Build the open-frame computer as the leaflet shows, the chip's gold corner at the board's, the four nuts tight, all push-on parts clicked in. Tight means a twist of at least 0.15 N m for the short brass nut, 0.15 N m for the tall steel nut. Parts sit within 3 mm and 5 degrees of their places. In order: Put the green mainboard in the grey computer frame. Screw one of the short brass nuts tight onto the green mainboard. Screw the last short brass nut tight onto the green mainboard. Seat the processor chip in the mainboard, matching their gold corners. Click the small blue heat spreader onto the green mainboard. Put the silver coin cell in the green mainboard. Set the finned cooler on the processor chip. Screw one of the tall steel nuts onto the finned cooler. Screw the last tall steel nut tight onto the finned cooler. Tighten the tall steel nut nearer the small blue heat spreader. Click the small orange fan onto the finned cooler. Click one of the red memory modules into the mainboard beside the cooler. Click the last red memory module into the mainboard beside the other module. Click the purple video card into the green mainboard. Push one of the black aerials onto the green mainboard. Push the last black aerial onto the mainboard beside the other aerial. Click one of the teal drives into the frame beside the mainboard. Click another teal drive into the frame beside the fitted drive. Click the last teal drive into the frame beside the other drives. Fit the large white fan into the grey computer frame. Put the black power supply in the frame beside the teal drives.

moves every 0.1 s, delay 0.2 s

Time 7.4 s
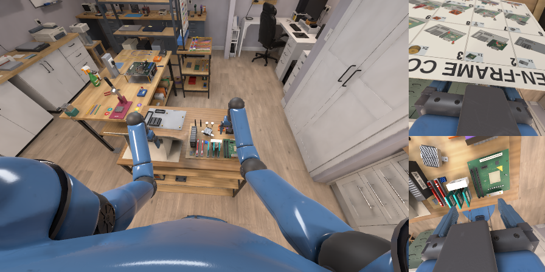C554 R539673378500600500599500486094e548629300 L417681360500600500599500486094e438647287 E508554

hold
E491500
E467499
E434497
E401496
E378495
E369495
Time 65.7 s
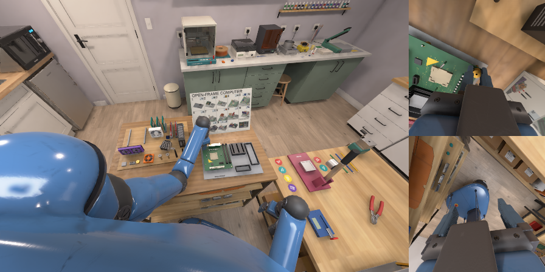C552 R580692273500600500582500442094e545654204 L498691372500600500471500596019e469646299 E520552

L500500499500553499500
L500500499500553500500
L500500499500553500500
L500500499500553500500
L500500499500553500500
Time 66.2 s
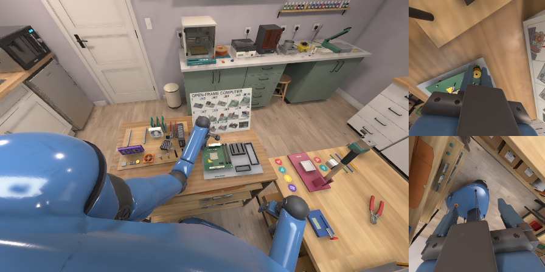C552 R580692273500600500582500442094e545654204 L498691372500600500573500568018e469646299 E520552

L500500499500553500500
L500500498500553500500
L500500498500553500500
L500500498500553500500
L500500498500553500500
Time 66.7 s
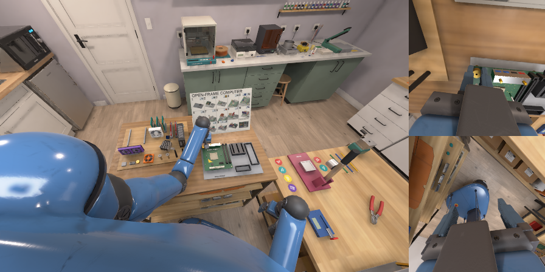C552 R580692273500600500582500442094e545654204 L498691372500600500599500483018e469646298 E520552

L500500499500553501500
L500500499500553501500
L500500499500553500500
L500500499500553500500
L500500499500553500500
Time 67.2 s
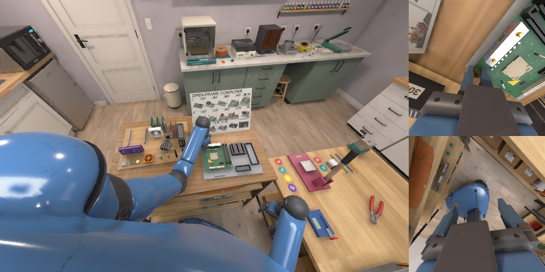C552 R580692273500600500582500442094e545654204 L498691372500600500537500407018e469646299 E520552

L500500499500553501500
L500500499500553501500
L500500499500553500500
L500500499499553500500
L500500499499553500500
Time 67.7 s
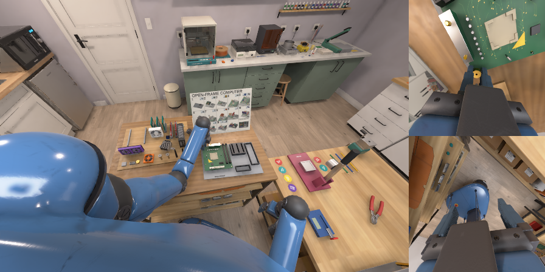C552 R580692273500600500582500442094e545654204 L498691372500600500432500427018e469646299 E520552

L500500499500553500500
L500500499500553500500
L500499499500549500500
L500499499500530500500
L500499499500510500500
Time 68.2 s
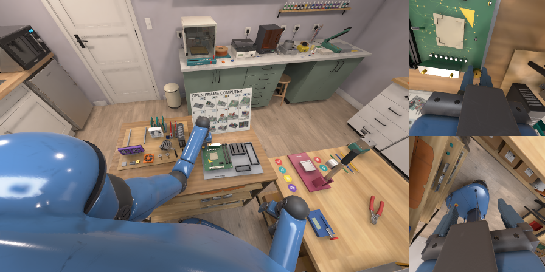C552 R580692273500600500582500442094e545654204 L498691372500600500400500508018e469646299 E520552

hold
hold
L500499499500500500512
hold
hold
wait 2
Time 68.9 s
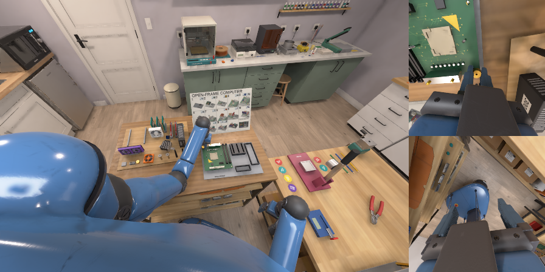C552 R580692273500600500582500442094e545654204 L498691372500600500402500517025e469646299 E520552

L500500500
L500500500500487500500
L500500500500466500500
L500500500500452500500
L500500500500447500500
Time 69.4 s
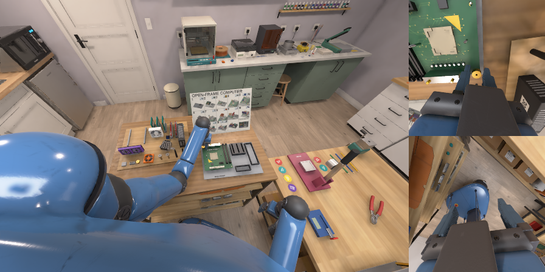C552 R580692273500600500582500442094e545654204 L498691372500600500400500492030e469646299 E520552

L500499500500447500500
L500499500500447500500
L500500500500447500500
L500500500500447500500
L500500500500447500500
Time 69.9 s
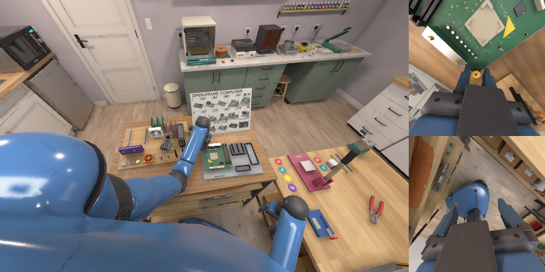C552 R580692273500600500582500442094e545654204 L498691372500600500446500416030e469646299 E520552

L500500500500447500500
L500499500500448500500
L500499500500448500500
L500500500500447500500
L500500500500447500500
